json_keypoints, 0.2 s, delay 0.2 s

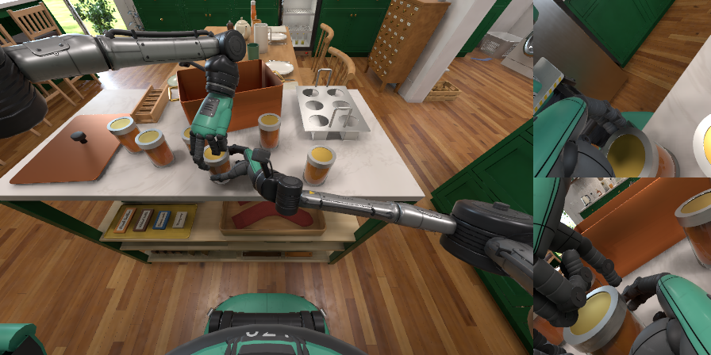R 475 125 53, 15 93 -34, 99 -16 -1, 79, tips 15 0 124, 23 94 125, 6 94 125, -10 40 66, -22 39 59. L 476 133 99, 0 0 -100, 92 -39 0, 78, tips 15 0 124, 23 -93 126, 6 -93 126, -10 -40 66, -21 -39 60. Base. Head 0 43. Camera 151 0 415, 61 0 -79, 0 -100 0
{"right": {"points": [457.5, 13.6, 94.2, 426.8, 133.1, 53.9, 524.0, 117.1, 53.0], "thumb": [15.2, 0.2, 124.0], "index": [23.3, 94.0, 125.2], "middle": [6.2, 93.5, 125.1], "ring": [-10.1, 40.1, 66.0], "little": [-21.7, 39.2, 59.4]}, "left": {"points": [475.7, 133.5, 219.3, 520.7, 114.2, 99.3, 430.4, 152.3, 99.3], "thumb": [15.1, -0.2, 124.4], "index": [23.3, -93.3, 125.6], "middle": [6.0, -93.1, 125.5], "ring": [-9.5, -40.1, 65.7], "little": [-21.1, -39.5, 59.6]}, "base": [0.0, 0.0, 0.000], "head": [0.002, 0.752]}

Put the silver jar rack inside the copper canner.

{"right": {"points": [450.7, -54.8, 125.5, 421.2, 63.9, 82.2, 518.3, 46.9, 81.6], "thumb": [15.3, 0.4, 124.1], "index": [23.3, 93.8, 125.2], "middle": [6.0, 93.2, 125.1], "ring": [-10.1, 40.1, 66.1], "little": [-21.5, 39.3, 59.5]}, "left": {"points": [463.8, 136.5, 260.7, 522.9, 125.3, 145.9, 426.7, 140.6, 136.6], "thumb": [15.3, 0.3, 124.4], "index": [23.4, -93.5, 125.6], "middle": [5.3, -93.4, 125.5], "ring": [-9.5, -40.0, 65.8], "little": [-20.9, -39.5, 59.7]}, "base": [-0.1, -0.2, 0.000]}
